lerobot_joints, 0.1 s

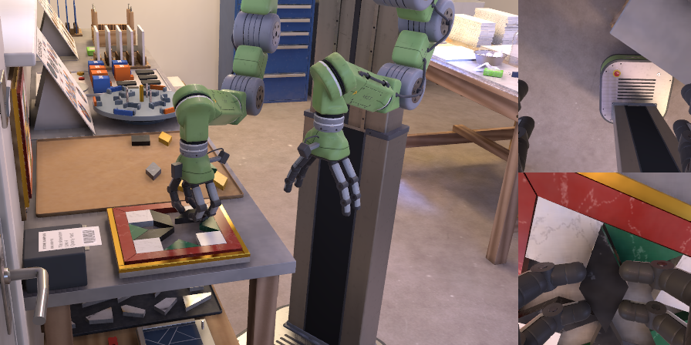R joints -22 4 17 86 129 136 70, 461 -41 45, 0 0 -100, 15 99 0, 24, tips 19 -21 130, 18 19 131, -18 19 131, -18 -20 131. L joints 2 -57 76 91 124 143 -148, 330 206 137, 0 0 -100, 0 -100 0, 126, tips 18 74 147, 18 -74 147, -18 -74 147, -18 74 147. Torso joints 818. Base. Camera 1304 841 682, -71 -59 -40, -65 76 5
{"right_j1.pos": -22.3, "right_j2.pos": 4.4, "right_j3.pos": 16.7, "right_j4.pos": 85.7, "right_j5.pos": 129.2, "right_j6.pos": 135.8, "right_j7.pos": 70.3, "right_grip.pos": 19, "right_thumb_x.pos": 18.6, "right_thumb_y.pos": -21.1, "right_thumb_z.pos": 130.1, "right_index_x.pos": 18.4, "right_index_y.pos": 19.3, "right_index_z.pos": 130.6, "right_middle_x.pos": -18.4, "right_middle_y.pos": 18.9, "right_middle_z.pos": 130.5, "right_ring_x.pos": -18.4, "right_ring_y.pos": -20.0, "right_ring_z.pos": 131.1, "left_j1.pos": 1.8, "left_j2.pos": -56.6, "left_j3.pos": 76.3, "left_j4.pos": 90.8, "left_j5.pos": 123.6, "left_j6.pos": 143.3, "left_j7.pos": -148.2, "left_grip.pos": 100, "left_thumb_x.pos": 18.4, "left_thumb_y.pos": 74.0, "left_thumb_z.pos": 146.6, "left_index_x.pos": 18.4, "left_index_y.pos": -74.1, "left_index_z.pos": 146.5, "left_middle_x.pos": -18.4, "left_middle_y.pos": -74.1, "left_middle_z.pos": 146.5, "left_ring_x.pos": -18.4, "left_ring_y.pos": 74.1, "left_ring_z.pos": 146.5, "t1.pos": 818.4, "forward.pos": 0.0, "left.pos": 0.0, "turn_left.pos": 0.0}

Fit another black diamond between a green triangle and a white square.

{"right_j1.pos": -22.4, "right_j2.pos": 4.9, "right_j3.pos": 16.6, "right_j4.pos": 85.1, "right_j5.pos": 128.9, "right_j6.pos": 136.3, "right_j7.pos": 70.7, "right_grip.pos": 8, "right_thumb_x.pos": 18.5, "right_thumb_y.pos": -14.5, "right_thumb_z.pos": 127.0, "right_index_x.pos": 18.4, "right_index_y.pos": 7.3, "right_index_z.pos": 124.8, "right_middle_x.pos": -18.4, "right_middle_y.pos": 6.9, "right_middle_z.pos": 124.8, "right_ring_x.pos": -18.4, "right_ring_y.pos": -6.1, "right_ring_z.pos": 124.2, "left_j1.pos": 1.8, "left_j2.pos": -56.6, "left_j3.pos": 76.3, "left_j4.pos": 90.8, "left_j5.pos": 123.6, "left_j6.pos": 143.3, "left_j7.pos": -148.2, "left_grip.pos": 100, "left_thumb_x.pos": 18.4, "left_thumb_y.pos": 74.0, "left_thumb_z.pos": 146.6, "left_index_x.pos": 18.4, "left_index_y.pos": -74.1, "left_index_z.pos": 146.5, "left_middle_x.pos": -18.4, "left_middle_y.pos": -74.1, "left_middle_z.pos": 146.5, "left_ring_x.pos": -18.4, "left_ring_y.pos": 74.1, "left_ring_z.pos": 146.5, "t1.pos": 818.5, "forward.pos": 0.1, "left.pos": 0.0, "turn_left.pos": 0.0}
